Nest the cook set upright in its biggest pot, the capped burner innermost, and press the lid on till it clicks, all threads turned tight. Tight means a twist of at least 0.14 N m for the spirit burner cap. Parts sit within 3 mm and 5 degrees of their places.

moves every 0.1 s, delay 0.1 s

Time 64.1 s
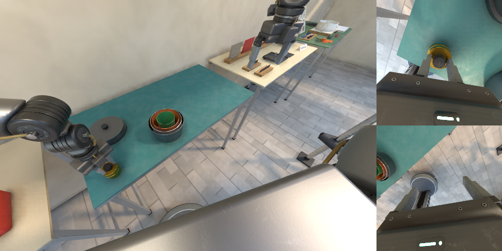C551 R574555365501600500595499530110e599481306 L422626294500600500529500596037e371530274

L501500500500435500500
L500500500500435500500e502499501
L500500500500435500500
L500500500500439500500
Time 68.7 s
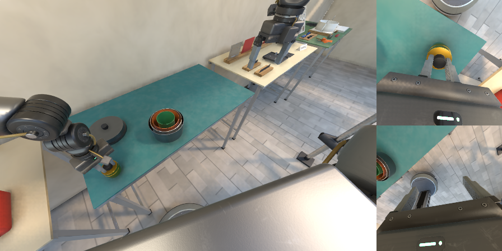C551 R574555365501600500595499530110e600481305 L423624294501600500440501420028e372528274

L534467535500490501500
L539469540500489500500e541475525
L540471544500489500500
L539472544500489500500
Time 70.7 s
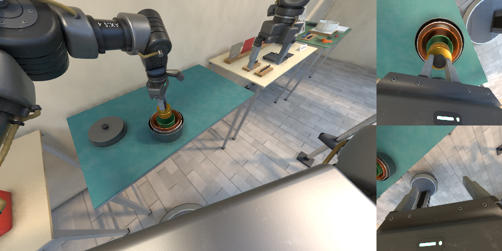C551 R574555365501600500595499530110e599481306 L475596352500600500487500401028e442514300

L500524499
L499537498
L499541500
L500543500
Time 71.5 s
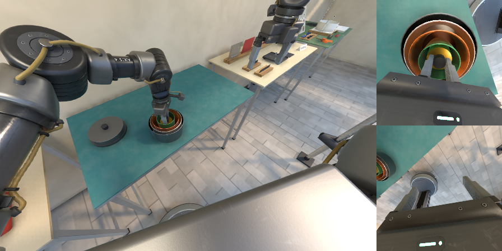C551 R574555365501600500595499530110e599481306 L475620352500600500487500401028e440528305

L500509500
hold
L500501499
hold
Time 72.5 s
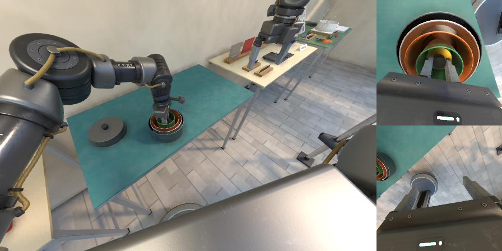C551 R574555365501600500595499530110e599481306 L475623352500600500487500401032e440531305

L500495500
L500484500
L499471500500499500500
L497463500
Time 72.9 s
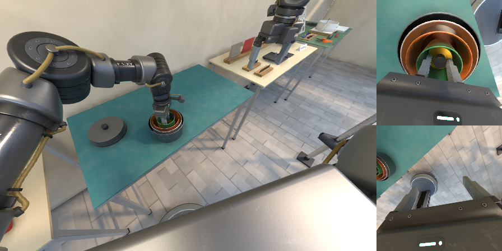C551 R574555365501600500595499530110e599481306 L475620352500600500487500401036e440527304

L488467499500497500512
L473477498500495500500
L457489498500492500500
L445496498500490500500
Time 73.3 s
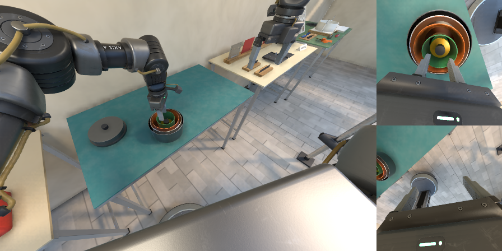C551 R574555365501600500595499530110e599481306 L471609352500600500491500400048e436521303

L439500498499489500500
L438502497499489500500
L439503496500489500500
L439504496500489500500
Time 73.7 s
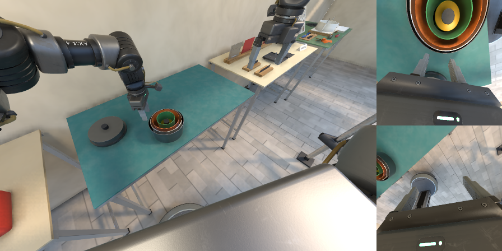C551 R574555365501600500595499530110e599481306 L447609351500600500505500400048e415520299

L439505496500489500500
L439506497500489500500
L439507497500489500500
L440507497500489500500
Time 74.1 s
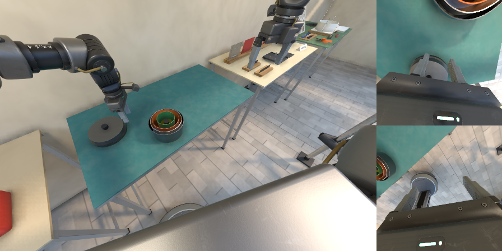C551 R574555365501600500595499530110e599481306 L424611349500600500520500402048e400522294

L440509497500489500500
L443511498500489500500
L451513498500491501500
L464514498500493501500
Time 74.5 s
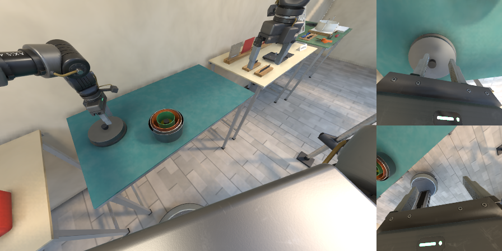C551 R574555365501600500595499530110e599481306 L405614348501600500532500405048e393524290

L480512499500496501500
hold
hold
L500499500500500500500
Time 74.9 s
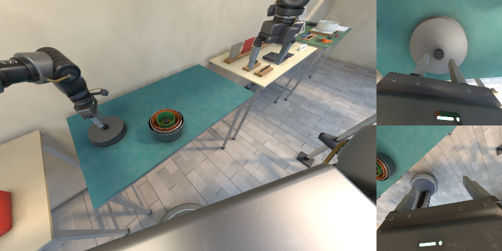C551 R574555365501600500595499530110e600481306 L395618348500600500538500408048e389528289

hold
hold
L500511500
L499521500
L499528500
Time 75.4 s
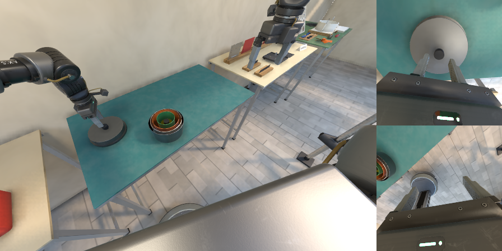C551 R574555365501600500595499530110e599481306 L395620348500600500538500408048e389530290

L499525500
L500518500e497516501
L500510500e497512500
L500504500e498508500
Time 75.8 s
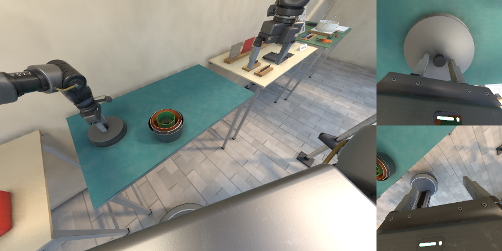C551 R574555365501600500595499530110e599481306 L395628348500600500538500408048e388536290

L500501500
hold
L500500500500500500460
L500500500500500500460
L500500500500500500460
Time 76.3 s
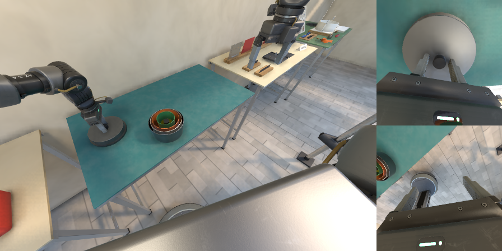C551 R574555365501600500595499530110e599481306 L395629348500600500538500408048e388536291

L500500499500500500460
L500500499500500500470
hold
L500500500
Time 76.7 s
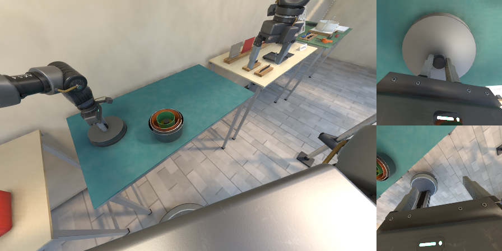C551 R574555365501600500595499530110e599481306 L395629348500600500538500408029e388536291

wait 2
L501488500500496500500
L505475501500491500500
L516461503500484500500
L529456503500478500500
L542457505500474500500e520473505
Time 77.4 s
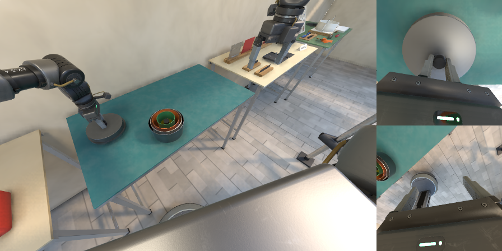C551 R574555365501600500595499530110e600481306 L397622348500600500548500412029e389532290

L550462507500472500500e528472508
L555469508500471500500e533475510
L556473508500471500500e536479511
L557476507500472500500e539481511
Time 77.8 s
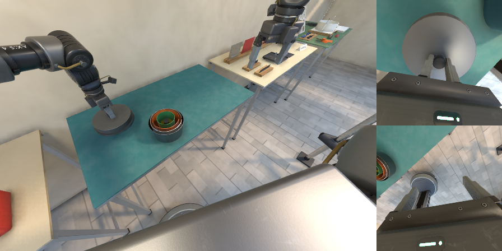C551 R574555365501600500595499530110e599481306 L416606351500600500578500438029e401521294

L558477507500472500500e543481510
L557481507500473500500e543487510
L554485507500474500500e542489508
L543494506500479499500e533496507
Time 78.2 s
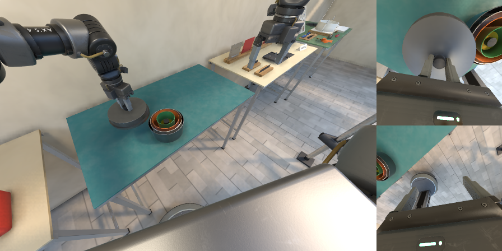C551 R574555365501600500595499530110e599481306 L435599354500600500594500465029e413516297

L529501504500485500500
L514504502500491500500
hold
hold
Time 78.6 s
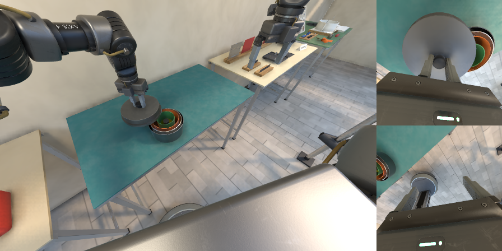C551 R574555365501600500595499530110e599481306 L448598356500600500599500487029e423516299

L500500500
hold
L506500499
L516500498
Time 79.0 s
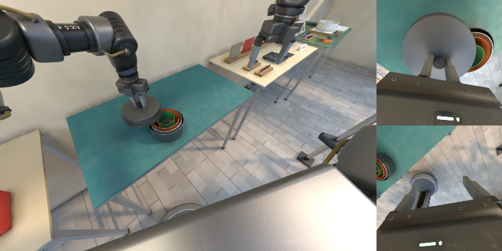C551 R574554365501600500595499530110e599481306 L448598356500600500599500487029e424516299

L529502496
L539503494
L546504493
L548505493
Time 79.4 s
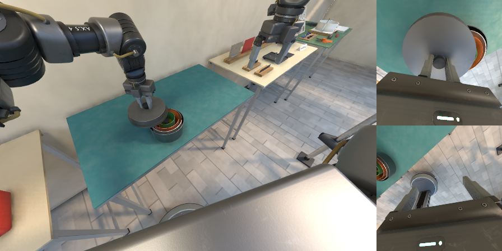C551 R574554365501600500595499530110e599481306 L459599354500600500599500487029e431517301

L543509494
L533514495
L520518497
L509518498
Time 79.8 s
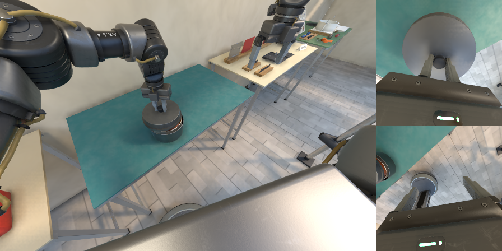C551 R574555365501600500595499530110e599481306 L473602353499600500599500487029e438519302

L502516499
L500513499
L499510500
L500507500
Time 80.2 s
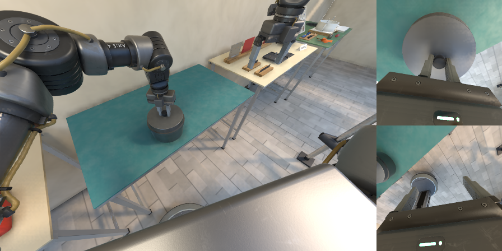C551 R574554365501600500595499530110e599481306 L475609352500600500599500487029e440524304

L500505500
hold
hold
L500503500
L500505500
